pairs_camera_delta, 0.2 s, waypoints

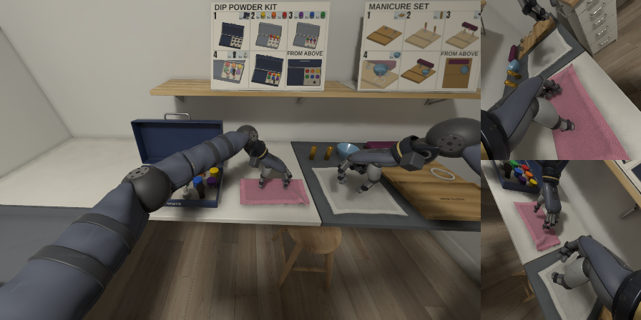R 324 69 488, 0 81 59, -54 -50 68, 30, tips 15 24 124, 24 69 126, 7 69 126, -10 40 66, -21 39 59. L 121 93 635, -1 81 59, -100 0 -2, 76, tips 15 -4 126, 21 -94 127, 4 -97 126, -12 -95 122, -28 -96 107. Base. Head -4 36. Camera 497, 0 -81 -59

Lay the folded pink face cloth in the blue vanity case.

R: position x=+0 y=+0 z=+0 grip=+1 thumb thumb_x=+0 thumb_y=+0 thumb_z=+0 index index_x=+0 index_y=+0 index_z=+0 middle middle_x=+0 middle_y=+1 middle_z=+0 ring ring_x=+0 ring_y=+0 ring_z=-1 little little_x=+0 little_y=+0 little_z=+0 | L: position x=+1 y=+6 z=+4 rotation rx=+0.0 ry=+0.4 rz=+0.3 grip=+3 thumb thumb_x=+0 thumb_y=+6 thumb_z=-2 index index_x=+0 index_y=+0 index_z=-1 middle middle_x=+0 middle_y=+5 middle_z=+0 ring ring_x=+0 ring_y=+4 ring_z=+0 little little_x=+0 little_y=+3 little_z=+1 | base forward=+0 left=+0 turn_left=+0.0
